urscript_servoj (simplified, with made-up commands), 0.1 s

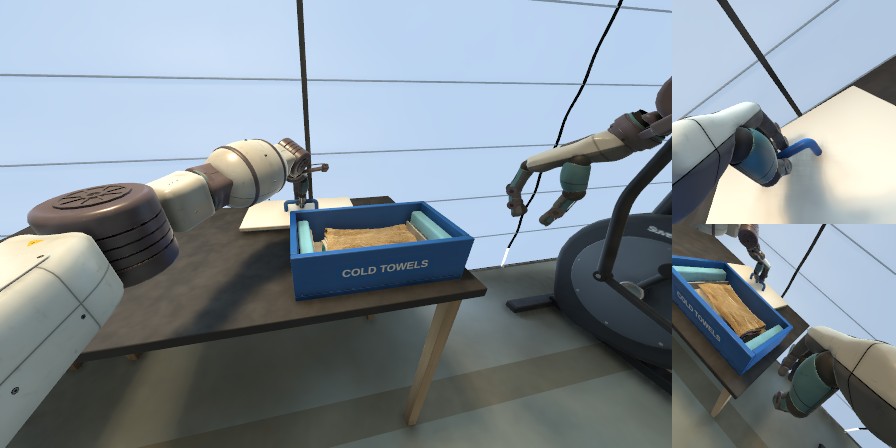R joints 18 87 45 112 94 -78 5, 615 -517 201, -1 -1 -100, 96 29 -1, 29, tips 21 33 153, 30 83 155, 6 83 155. L joints 129 5 -89 43 61 -58 45, 1097 -47 60, 12 0 -99, -99 1 -12, 3, tips 22 -49 151, 31 -71 153, 6 -73 153. Torso joints 254. Base. Head -11 29. Camera 275 -18 408, 86 -17 -48, -20 -98 0
right: servoj([0.3168, 1.5260, 0.7855, 1.9602, 1.6481, -1.3669, 0.0883])
right: rq_move(192)
right: set_thumb([0.021, 0.033, 0.153])
right: set_index([0.030, 0.083, 0.155])
right: set_middle([0.006, 0.083, 0.155])
left: servoj([2.2502, 0.0861, -1.5566, 0.7444, 1.0584, -1.0091, 0.7882])
left: rq_move(249)
left: set_thumb([0.022, -0.049, 0.151])
left: set_index([0.031, -0.071, 0.153])
left: set_middle([0.006, -0.073, 0.153])
set_torso([0.254])
set_base([0.000, 0.000, 0.0000])
set_head([-0.2001, 0.4993])

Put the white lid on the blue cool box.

right: servoj([0.3174, 1.5245, 0.7865, 1.9614, 1.6475, -1.3684, 0.0886])
right: set_thumb([0.021, 0.034, 0.153])
right: set_index([0.030, 0.082, 0.155])
left: servoj([2.2541, 0.0897, -1.5554, 0.7522, 1.0579, -1.0143, 0.7906])
left: rq_move(255)
left: set_thumb([0.026, -0.078, 0.138])
left: set_index([0.029, -0.050, 0.144])
left: set_middle([0.006, -0.063, 0.149])
set_base([0.000, 0.000, 0.0001])
set_head([-0.2013, 0.4993])
